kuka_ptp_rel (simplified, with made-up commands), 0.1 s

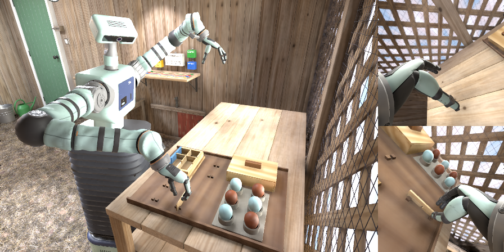R joints 5 94 -13 115 71 -58 74, 463 -447 58, 0 -1 -100, 96 -28 0, 18, tips 13 24 104, 17 55 106, 3 55 105. L joints 127 56 -79 91 123 -105 96, 544 110 388, 0 0 -100, -100 0 0, 81, tips 13 10 103, 18 -89 104, 3 -90 105. Torso joints 240. Base. Camera 580 -972 550, -14 90 -42, 99 14 -2

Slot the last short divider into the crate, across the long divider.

R: PTP_REL {A1 0.32, A2 -0.18, A3 -0.15, A4 0.06, A5 0.00, A6 -0.33, A7 0.13}
R: GRIP(19.0)
